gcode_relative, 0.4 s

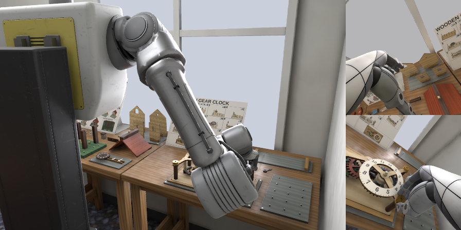R 353 -473 95, 6 -2 -100, 95 -29 6, 15, tips 16 35 134, 26 68 135, 7 66 135, -11 46 60. L 649 201 370, 0 0 -100, -100 0 0, 104, tips 9 10 133, 25 -112 135, 6 -113 135, -11 -113 131. Base. Camera -565 -525 607, 90 32 -29, 33 -94 -2

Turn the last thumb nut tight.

T1 G91 G1 X0.4 Y0.3 Z-0.2 A0.0 B-0.1 C-10.2 S0.3
T1 M100 (thumb) 0.0 3.0 -3.0
T1 M100 (index) -0.1 -2.2 -2.0
T1 M100 (middle) -0.1 -1.1 -1.0
